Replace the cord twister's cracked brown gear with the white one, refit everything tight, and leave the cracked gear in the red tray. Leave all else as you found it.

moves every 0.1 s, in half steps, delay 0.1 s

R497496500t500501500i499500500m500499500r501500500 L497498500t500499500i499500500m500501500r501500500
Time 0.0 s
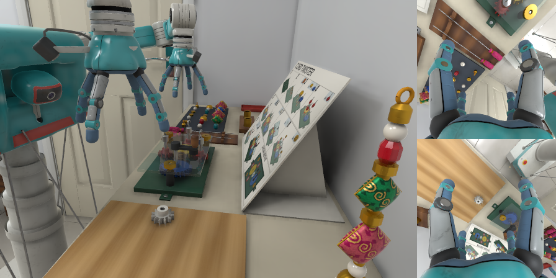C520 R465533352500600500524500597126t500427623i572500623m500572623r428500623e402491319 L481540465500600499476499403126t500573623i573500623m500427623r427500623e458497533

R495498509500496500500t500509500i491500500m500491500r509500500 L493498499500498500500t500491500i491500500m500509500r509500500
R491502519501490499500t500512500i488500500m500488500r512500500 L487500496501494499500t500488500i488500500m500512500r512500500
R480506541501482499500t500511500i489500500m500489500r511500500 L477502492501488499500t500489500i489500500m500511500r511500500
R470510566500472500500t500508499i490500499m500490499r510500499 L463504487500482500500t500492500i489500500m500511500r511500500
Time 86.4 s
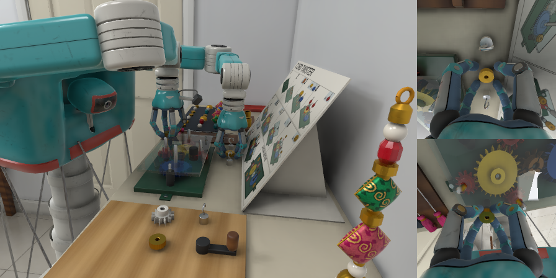C520 R473565431500600500413500451020t500484622i517500622m500517622r484500622e469502360 L518577429500600500578500562039t500527623i526500623m500474623r474500623e508517501

R499496499500384500500t500501500i499500500m500499500r500500501
R499496499500438500500t500498500i501500500m500501500r498500500
R499496499500528500500t500497500i502500500m500503500r497500500
R499496499500592500500t500497499i503500499m500503499r497500499e499486499
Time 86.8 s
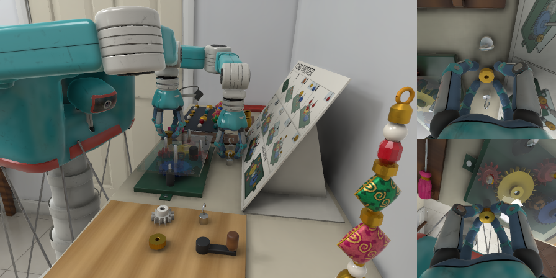C520 R473565431500600500454500411024t500482623i519500622m500519622r482500623e470504359 L518577429500600500578500562039t500527623i526500623m500474623r474500623e508517501

R497498500500614500500i503500500m500503500
R499498501499618499500t500498500i501500500m500501500
R499498501500618500500t500498500i501500500m500501500r498500500
R499498501500620500500t500498501i501500501m500502501r497500501e497482503
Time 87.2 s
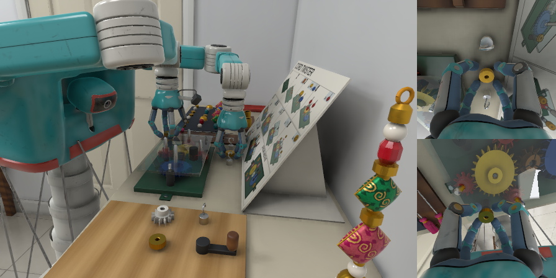C520 R473565431500600500403500475029t500479622i521500622m500521622r480500622e469501360 L518577429500600500578500562039t500527623i526500623m500474623r474500623e508517501

R499498499500620500500t500498501i502500501r497500501
R499496499500620500500i502500501m500502501
R497496500500620500500m500502501r498500501
R499498501500620500500t500499500e497484506
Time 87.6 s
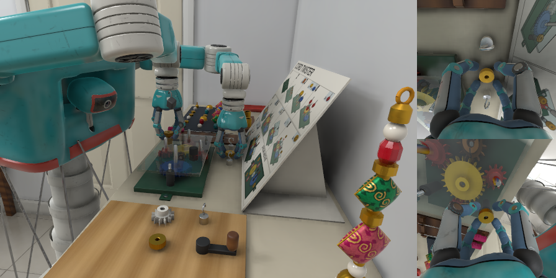C520 R473565431500600500420500560033t500477623i523500623m500523623r477500623e469498360 L518577429500600500578500562039t500527623i526500623m500474623r474500623e508517501

R499498501500620500500i501500500
R499498501500618500500e496480507
R497498500500618500500
R499498501500620500500
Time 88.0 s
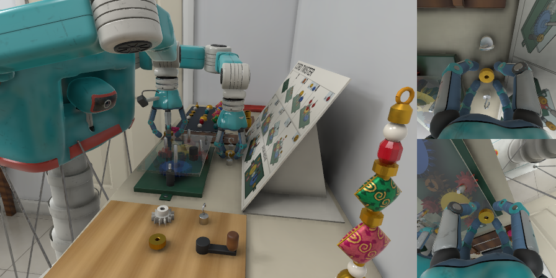C520 R473565431501600500497500600035t500476623i524500623m500524623r476500623e468494361 L518577429500600500578500562039t500527623i526500623m500474623r474500623e508517501

R499498501501620501500e494480506
R497498500501618501500
R499498499500618500500
R499498499500620500500e493476510
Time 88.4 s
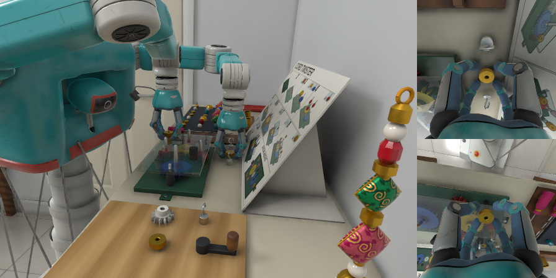C520 R473565431500600500576500565035t500476623i524500623m500524623r476500623e467490362 L518577429500600500578500562039t500527623i526500623m500474623r474500623e508517501

R499498501500620500500
R499498501500618500500
R499498501500620500500e490474513
R499498499501620501500t500505500i496500500m500495500r505500500
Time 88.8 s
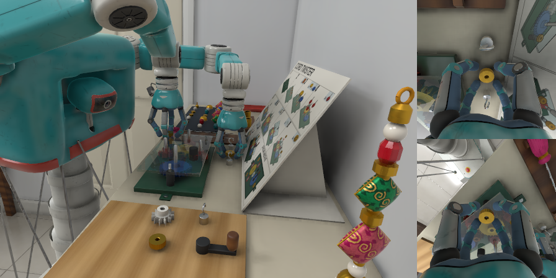C520 R473565431501600500598499482035t500476623i524500623m500524623r476500623e465485364 L518577429500600500578500562039t500527623i526500623m500474623r474500623e508517501

R497498500500620500500e488470513
R497498500500616500500t500505500i496500500m500495500r505500500
R499498501500612500500t500505500i495500500m500495500r505500500e483466520
R499498501500586500500t500504500m500496500r504500500
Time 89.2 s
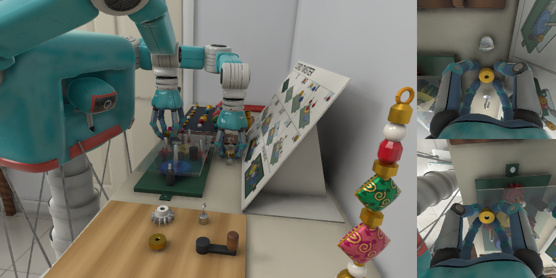C520 R473565431500600500548500412025t500481623i520500623m500519623r481500623e463478367 L518577429500600500578500562039t500527623i526500623m500474623r474500623e508517501

R499498501500542500500t500500499i495500500m500501500
Rt500506497i491500496m500490495r510500495
Rt500513494i483500491m500481490r518500490
Rt500515492i481500488m500478487r521500487
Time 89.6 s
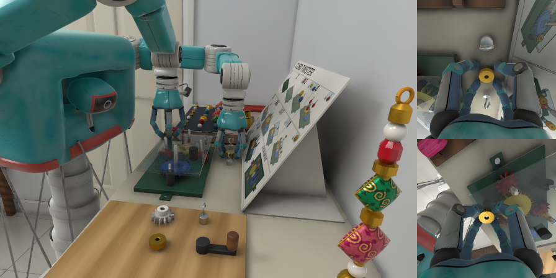C520 R473565431500600500520500402022t500483623i518500623m500518623r483500623e461475370 L518577429500600500578500562039t500527623i526500623m500474623r474500623e508517501

R497496500500474500500t500515492i480500488m500477487r522500487
R497496500500430500500m500478487
R497496500500398500500t500516491i478500487m500476486r523500486
R497496500500386500500e514530483
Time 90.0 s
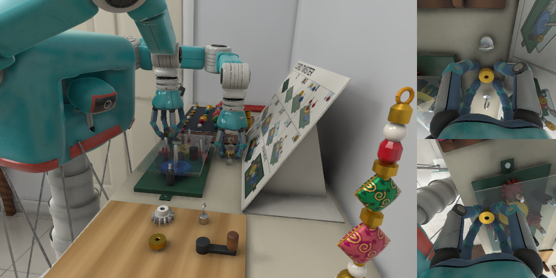C520 R473565431500600500552500415020t500484622i517500622m500517622r484500622e462477368 L518577429500600500578500562039t500527623i526500623m500474623r474500623e508517501

R497496500500380500500
R499496501500380500500e510524487
R499496501500380500500
R497496500500380500500
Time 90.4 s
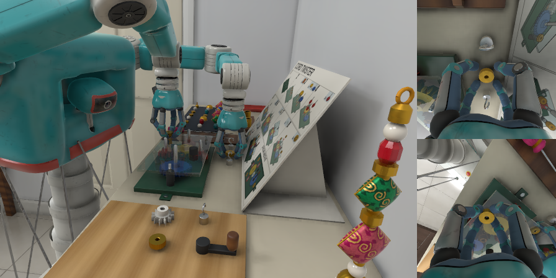C520 R473565431500600500599500486020t500484622i517500622m500517622r484500622e465484365 L518577429500600500578500562039t500527623i526500623m500474623r474500623e508517501

R497496500501382499500e508524488
R499496501501380499500
R497496500500382500500
R497496500500382500500e506522494
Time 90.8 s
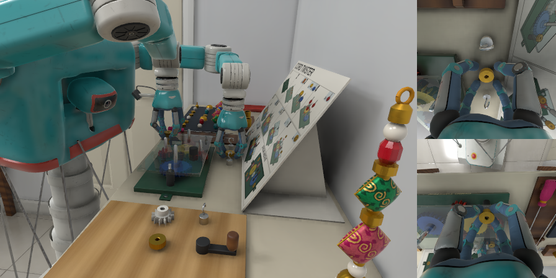C520 R473565431500600500572500569020t500484622i517500622m500517622r484500622e467489362 L518577429500600500578500562039t500527623i526500623m500474623r474500623e508517501

R497496500499382499500t500517490i477500485m500474484r525500484
R497496500499380499500t500516491i478500487m500476486r524500486
R497496500500380500500e504518498
R497496500500380500500t500518489i475501484m500472482r527501482
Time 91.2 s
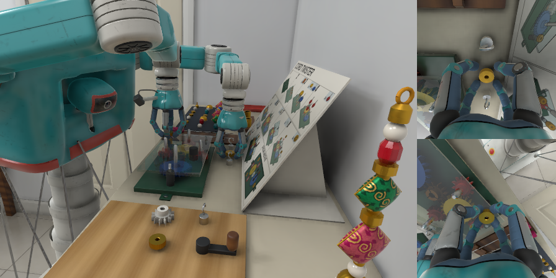C520 R473565431500600500492500600020t500484622i517500622m500517622r484500622e468494361 L518577429500600500578500562039t500527623i526500623m500474623r474500623e508517501

R497496500500382500500t500517490i477501486m500474484r525501484
R497496500500380500500t500516491i478501487m500476485r524501485e503514497
R497496500500380500500t500518489i475501484m499473482r527501482
R497496500499380499500t500521487i472501481m499470479r530501479
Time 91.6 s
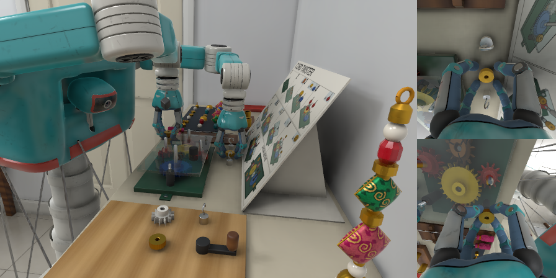C520 R473565431500600500417500556020t500484622i517500622m500517622r484500622e469498360 L518577429500600500578500562039t500527623i526500623m500474623r474500623e508517501

R497496500500382500500t500523485i470501478m499467476r533501476e501510499
R497496500500382500500i469501478
R497496500500380500500r532501476
R497496500500380500500i470501478r532501476
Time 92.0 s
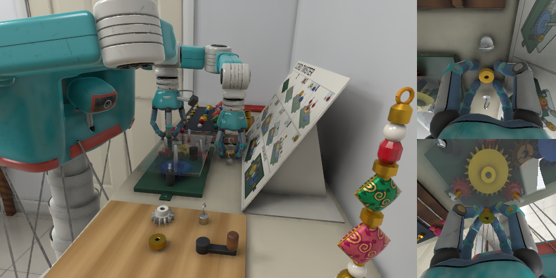C520 R473565431500600500404500471019t500484622i517500622m500516622r484500622e469501360 L518577429500600500578500562039t500527623i526500623m500474623r474500623e508517501

R497494500500382500500t500512494i483500491m500482490r518500490e501510499
R497494500501386499500t500501500i499500500m500499500r501500500
R497496500501436499500t500499500i501500500m500501500r499500500
R497496500500528500500t500497500i502500500m500502500r498500500e500490500
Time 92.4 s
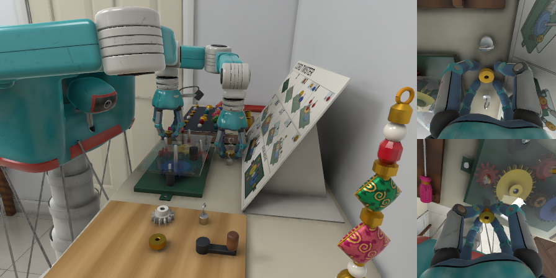C520 R473565431500600500457500410022t500483623i518500623m500518623r483500623e470504359 L518577429500600500578500562039t500527623i526500623m500474623r474500623e508517501

R497498500499592501500t500497499i503500499m500503499r497500499
R500498500500614500500t500496500i504500500m500505500r495500500
R500496500500618500500t500496500i505500500r495500500
R497498500500618500500i503500501
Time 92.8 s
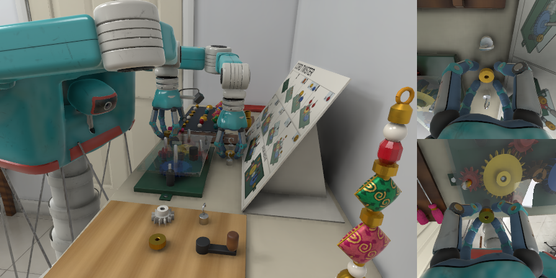C520 R473565431500600500411500455029t500479623i522500622m500521622r479500623e469502359 L518577429500600500579500562039t500527623i526500623m500474623r474500623e508518501

R499498501500618500500e497482503
R500496500500618500500
R499496499500620500500m500501500
R497498500500620500500
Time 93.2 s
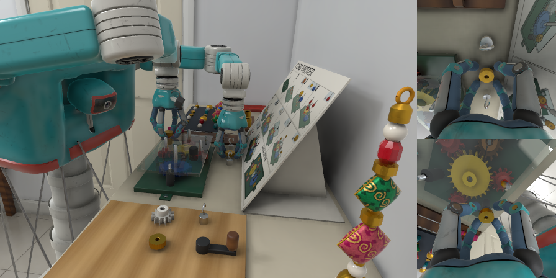C520 R473565431500600500409500541034t500476623i524500623m500523623r477500623e469499360 L517577429500600500578500562039t500527623i526500623m500474623r474500623e508517501

R499498501500618500500r499500500e497484506
R499498501500618500500
R499498501500620500500
R497498500500620500500e496480504
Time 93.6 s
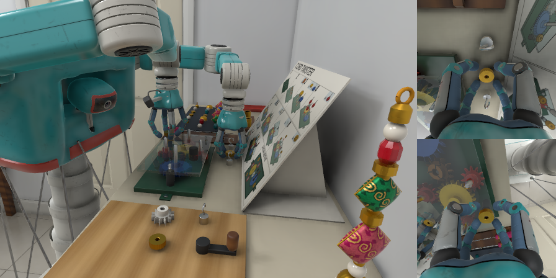C520 R473565431501600500475500597034t500476623i524500623m500524623r476500623e468496360 L517577429500600500578500562039t500527623i526500623m500474623r474500623e508517501

R497498500501618501500
R499498501501620501500e494478506
R499498501500618500500
R500496500500618500500
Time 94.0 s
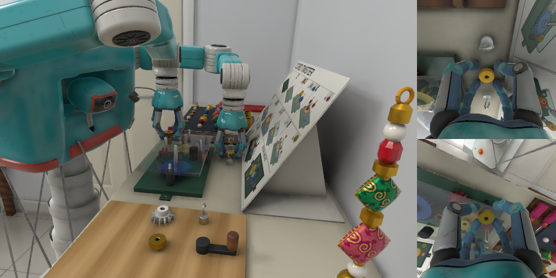C520 R473565431500600500560500580034t500476623i524500623m500524623r476500623e467491362 L517577429500600500578500562039t500527623i526500623m500474623r474500623e508517501

R497496500500618500500e493478507
R499498499500618500500
R499498501500620500500e492474512
R499496501501618501500
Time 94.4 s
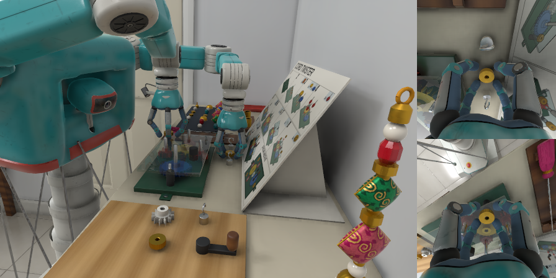C520 R473565431500600500600500492034t500476623i524500623m500524623r476500623e465485364 L518577429500600500578500562039t500527623i526500623m500474623r474500623e508517501

R497498500500618500500t500504500i495500500m500496500r507500500e490474513
R499498499500620500500r509500500
R499498501500618500500t500504500i495500500m500496500r504500500e486468517
R499498501500616500500t500504500i495500500m500496500r505500500
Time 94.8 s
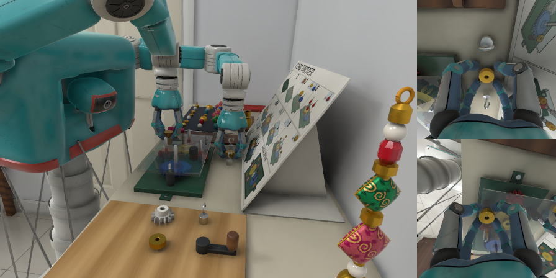C520 R473565431500600500566500425028t500480623i520500623m500521623r481500623e464481366 L518577429500600500578500562039t500527623i526500623m500474623r474500623e508517501

R499496501500562500500t500504500i496500500m500496500r500500501
R497496500500472500500t500504500i499500500m500496500
R499498499500410500500t500504498i492500496m500493497r508500496e511524486
R497498500500386500500t500513493i478500488m500480489r522500488
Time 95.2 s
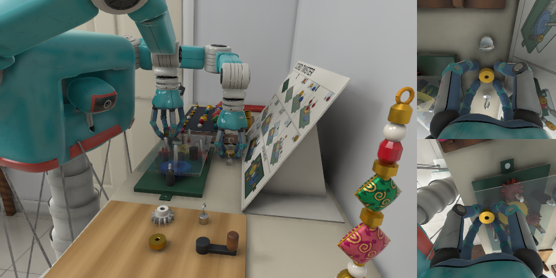C520 R473565431500600500552500415023t500482623i519500624m500519623r481500624e462478368 L518577429500600500578500562039t500527623i526500623m500474623r474500623e508517501

R497498500500382500500t500515491i475500486m500478487r524500486e512530484
R497496500500382500500i477500487r522500488
R497496500500382500500t500515491i476500485m500478487r523500486e508522488
R499496501500380500500t500516491i474500484m500476486r524500485
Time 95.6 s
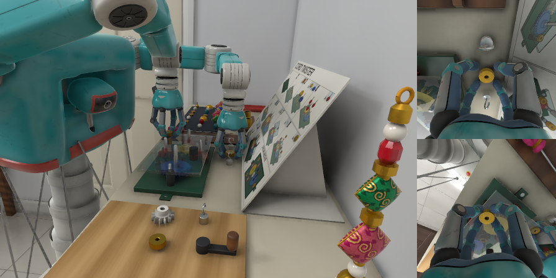C520 R473565431500600500599500486020t500484622i517500623m500517622r484500623e465484364 L518577429500600500578500562039t500527623i526500623m500474623r474500623e508517501

R499496501500380500500t500517489i472500481m500474483r527500482
R499496501501380499500t500518489i471500481m500473482r528500482
R497496500501382499500i471500480r528500481e505520491
R497494500500382500500t500520487i469500478m500471480r530500479
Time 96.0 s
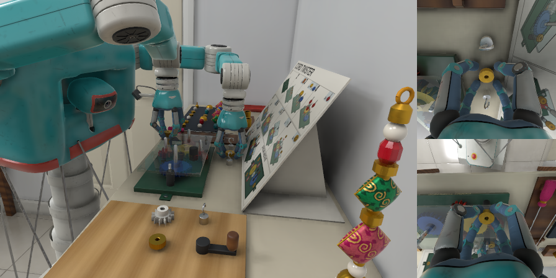C520 R473565431500600500573500568019t500484622i516500623m500517622r484500623e467490362 L518577429500600500578500562039t500527623i526500623m500474623r474500623e508517501

R499494501499380499500t500521487i468500477m500470479r531500478
R499496501500380500500m500470478r532500477e504518498
R497494500500380500500t500521486i468500476m500469478
R497494500500382500500t500522486i467500475m500469477r532500476
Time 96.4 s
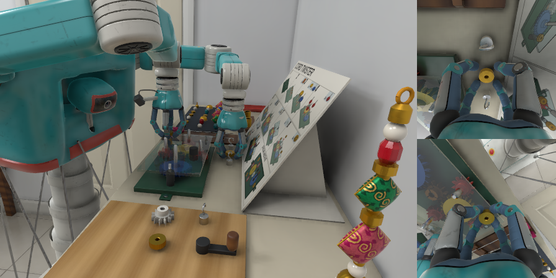C520 R473565431500600500492500600019t500484622i516500622m500517622r484500623e468495361 L518577429500600500578500562039t500527623i526500623m500474623r474500623e508517501

R497494500500382500500t500522485r533500475e503514497
R497494500501380499500
R497492500501380499500
R497492500499382499500e501508501
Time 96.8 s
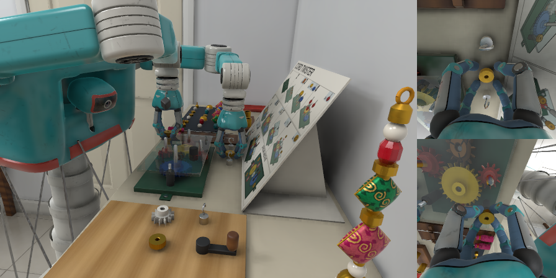C520 R473565431500600500417500556019t500484622i516500622m500517622r484500623e469498360 L518577429500600500578500562039t500527623i526500623m500474623r474500623e508517501

R496492502499382499500e501506501
R497490500500382500500e500504497
R497490500500382500500
R497488500500382500500
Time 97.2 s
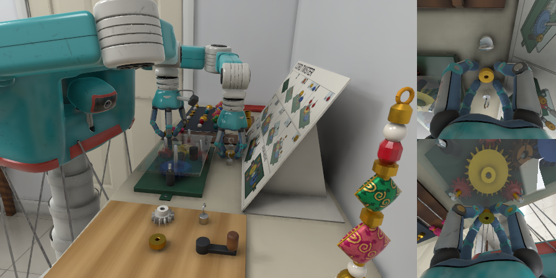C520 R473565431500600500404500471019t500484622i516500622m500517622r484500623e469501360 L518577429500600500579500562039t500527623i526500623m500474623r474500623e508517501

R497488500501380499500
R497488500501384499500e500502497
R497486500500412500500
R497486500500458500500
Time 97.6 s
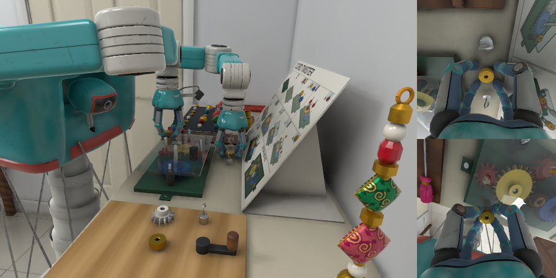C520 R473565431500600500459500409019t500484622i516500622m500517622r484500623e470504359 L518577429500600500578500562039t500527623i526500623m500474623r474500623e508517501

hold
hold
R497492500500496500500t500517490i473500482m501475484r526500483
R497496500t500506497i490500496m500490496r510500496
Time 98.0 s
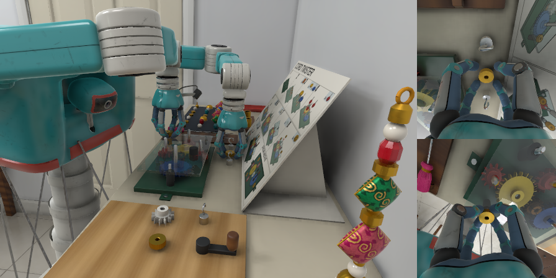C520 R473565431500600500469500405019t500484622i516500622m500517622r484500623e470504359 L518577429500600500578500562039t500527623i526500623m500474623r474500623e508517501

R497496500500518500500t500499500i501500500m500501500r499500500
R497496500500546500500t500498500i502500500m500502500r498500500
R497496500500578500500t500497500i503500500m500503500r497500500
R497496500499602499500t500497499i503500499m500503499r497500499
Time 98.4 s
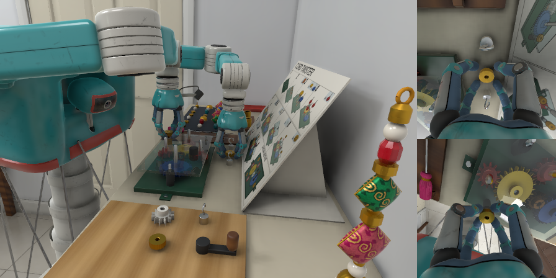C520 R473564431500600500449500414024t500481622i519500623m500519623r482500623e470504359 L518577429500600500578500562039t500527623i526500623m500474623r474500623e508517501

R499498501499612499500t500497500r497500500e500486503
R499498501500614500500i503500500m500502500r496500500
R500498500500616500500t500498501m500502501
R499498499500614500500t500498501m500502501e497484500
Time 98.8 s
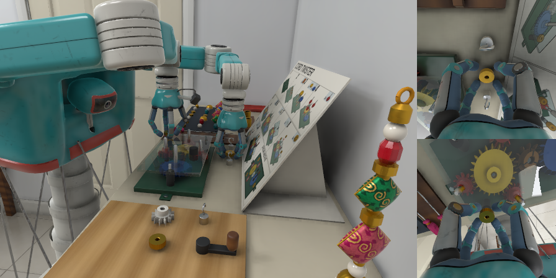C520 R473564431500600500402500480030t500478622i522500623m500521622r478500623e469502360 L518577429500600500578500562039t500527623i526500623m500474623r474500623e508517501

R497498500500612500500i502500500m500502501r498500500
R499496501500612500500
R499496501500614500500t500499500i501500500
R499498501500614500500m500501500
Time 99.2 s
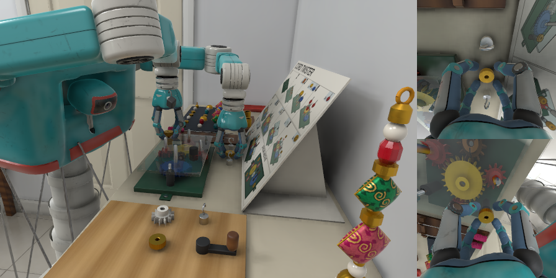C520 R473564431500600500420500560033t500477623i524500623m500523623r476500623e469499360 L518577429500600500579500562039t500527623i526500623m500474623r474500623e508518501

R497498500500614500500e497484503
R499498499500614500500
R497498500500614500500e496480504
R499498501500614500500
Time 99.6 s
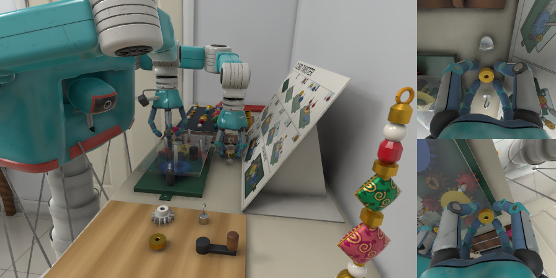C520 R473565431500600500493500600035t500476623i524500623m500524623r476500623e468496361 L518577429500600500578500562039t500527623i526500623m500474623r474500623e508517501

R500496500500614500500
R500496500500614500500e494478506
R497498500500614500500
R499498501500614500500
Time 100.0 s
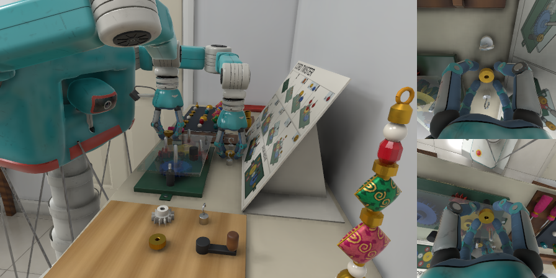C520 R473564431500600500571500571035t500476623i524500623m500524623r476500623e467491362 L518577429500600500578500562039t500527623i526500623m500474623r474500623e508517501

R499498501501612501500e493476504
R499496499500614500500
R497496500500614500500
R499498501500614500500
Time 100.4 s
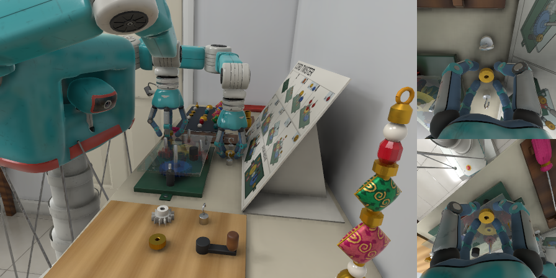C520 R473564431500600500600500493035t500476623i524500623m500524623r476500623e466486364 L518577429500600500578500562039t500527623i526500623m500474623r474500623e508517501

R499498501500612500500
R499496501500610500500t500503500i497500500m500496500r504500500e489472514
R497496500500590500500t500510500i490500500m500490500r511500500
R497498500500562500500t500506498i491500497m500491497r509500497
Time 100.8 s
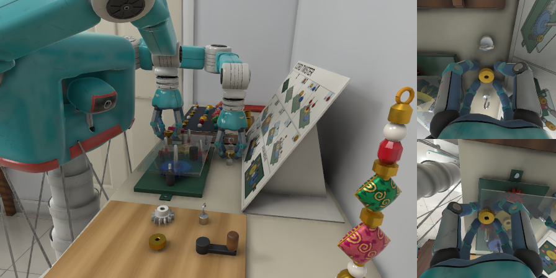C520 R473564431500600500563500423032t500478623i523500623m500523623r477500623e464481366 L518577429500600500578500562039t500527623i526500623m500474623r474500623e508517501

R497498500500512500500t500501500i498500500m500498500r502500500
R497498500500464500500t500503499i495500498m500494498r506500498
R499496501500424500500t500514494i480500490m500480490r520500490e507516493
R499496501500398500500t500522488i469500480m500468480r531500480
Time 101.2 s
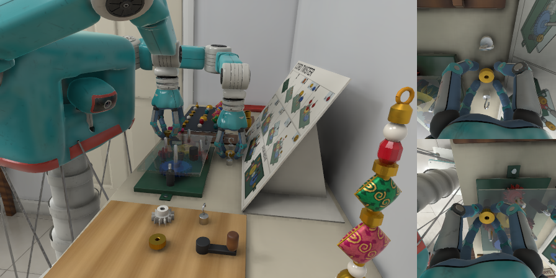C520 R473565431500600500566500425023t500482622i518500623m500518623r483500623e464481366 L518577429500600500578500562039t500527623i526500623m500474623r474500623e508517501

R499496501501388499500t500517490i474500484m500474484r525500484
R499496501501388499500t500518490i474500484m500473483r526500483
R499498501499386499500t500520488i471500481m500471480r529500480e507520493
R499498501499388499500t500522486i468500477m500468477r532500477
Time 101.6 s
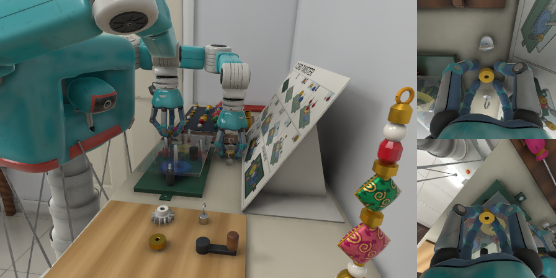C520 R473564431500600500600500498019t500484622i517500622m500517622r484500622e466486363 L518577429500600500578500562039t500527623i526500623m500474623r474500623e508517501

R499496501500388500500t500523485i467500476m500467475r533500475
R499496501500388500500e505520491
R499498501500388500500
R499498501500386500500
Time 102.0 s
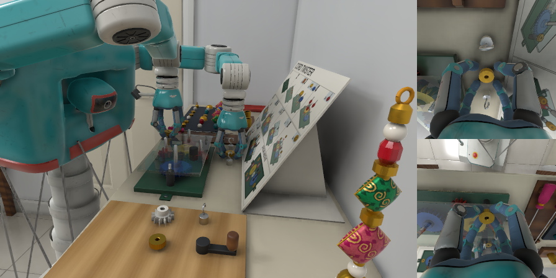C520 R473564431500600500569500573019t500484622i516500622m500517622r484500622e467491362 L518577429500600500578500562039t500527623i526500623m500474623r474500623e508517501

R499496501500386500500e504516496
R497496500500388500500
R497496500500388500500
R497498500500388500500
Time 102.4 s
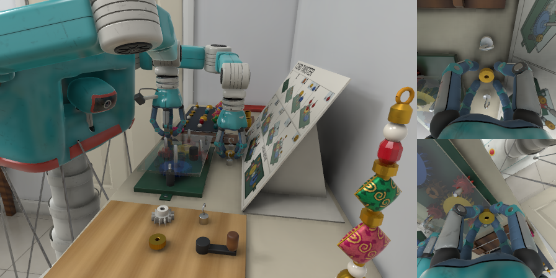C520 R473564431500600500490500600019t500484622i516500622m500517622r484500622e468495361 L518577429500600500578500562039t500527623i526500623m500474623r474500623e508517501

R499496501500386500500e501508499
R499494501501388499500
R497494500500388497500
R497494500499388499500
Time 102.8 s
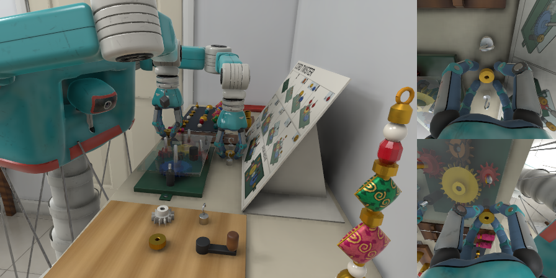C520 R473564431500600500414500550019t500484622i516500622m500517622r484500622e469499360 L517577429500600500578500562039t500527623i526500623m500474623r474500623e508517501

R499494501500386500500
R499492501500386500500e501508499
R497492500500386500500e500500500
R497492500500388500500
